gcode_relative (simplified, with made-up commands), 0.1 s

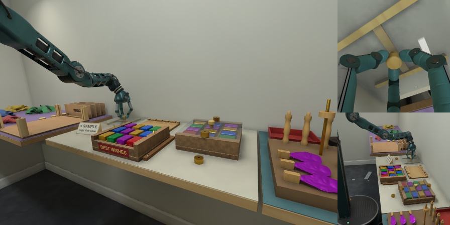R 646 34 39, 0 0 -100, -44 90 0, 20, tips 0 -18 152, 16 9 152, -16 9 152. Base. Camera -111 -645 261, 88 42 -21, 42 -91 -4

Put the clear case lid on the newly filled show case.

G91 G1 X-0.9 Y0.3 Z6.6 A0.0 B0.0 C0.0 S5.0
